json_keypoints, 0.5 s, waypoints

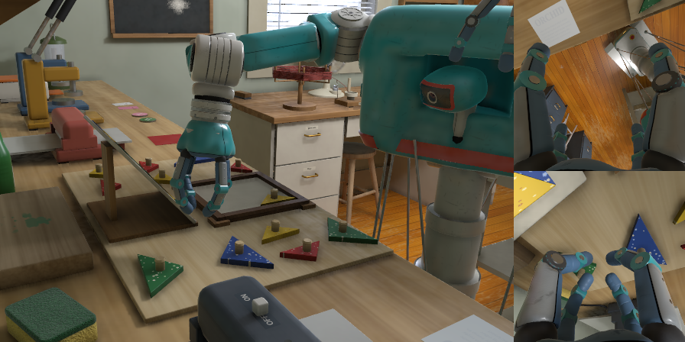R 585 -238 83, 23 4 -97, 21 97 9, 26, tips 0 -19 123, 19 0 123, 0 20 123, -19 0 123. L 413 126 316, 0 0 -100, 0 -100 0, 126, tips 0 73 123, 73 0 123, 0 -73 123, -73 0 123. Base. Camera 1102 227 368, -78 -54 -31, -58 81 3
{"right": {"points": [556.7, -242.4, 199.2, 580.0, -259.8, 80.6, 589.4, -215.4, 84.7], "thumb": [0.0, -19.4, 122.7], "index": [19.3, 0.0, 122.8], "middle": [0.0, 19.5, 122.7], "ring": [-19.4, 0.0, 122.7]}, "left": {"points": [412.9, 126.5, 436.2, 412.8, 53.4, 316.2, 412.8, 199.5, 316.2], "thumb": [0.0, 72.7, 123.1], "index": [72.8, 0.0, 123.1], "middle": [0.0, -72.8, 123.1], "ring": [-72.8, 0.0, 123.1]}, "base": [0.0, 0.0, 0.000]}

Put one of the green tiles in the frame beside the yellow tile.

{"right": {"points": [627.8, -241.3, 182.7, 653.4, -253.6, 63.9, 678.9, -217.2, 74.4], "thumb": [0.0, -19.2, 122.6], "index": [19.4, 0.0, 122.8], "middle": [0.0, 19.7, 122.7], "ring": [-19.5, 0.0, 122.7]}}
